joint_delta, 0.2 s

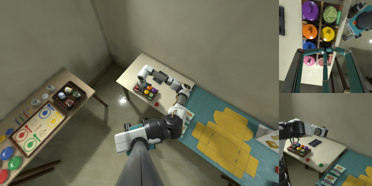R joints 49 44 -58 102 -118 96 118, 466 -159 87, 1 0 -100, -35 94 0, 8, tips 0 -11 198, 7 4 198, -11 5 198. Torso joints 444. Base. Camera 27 -21 1143, 35 -9 -93, -25 -97 0

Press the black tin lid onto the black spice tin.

R499499497496500501499499t500499500i501500500m499500500 B500500500
